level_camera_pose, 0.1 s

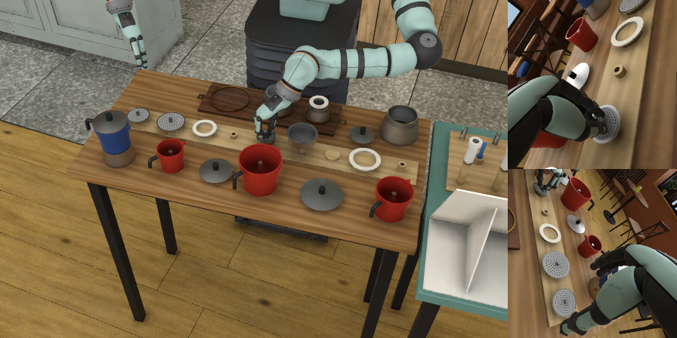R -307 816 1179, 0 100 -1, 40 -1 -92, 74, tips 13 -4 105, 18 83 105, 3 82 105. L 21 947 1026, 0 100 -1, 84 1 54, 2, tips 11 -32 105, 18 -49 106, 4 -45 105. Base. Camera 1788, -1 73 69, 100 1 0
R423704545500600499540499408074t500500500i500500500m500500500 L505737507500600499584501554002t500500500i500500500m500500500 B500500500

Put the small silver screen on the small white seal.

R423704545500600499540499408073i500499500 L508730508500600500587500549000t502494498i500506498
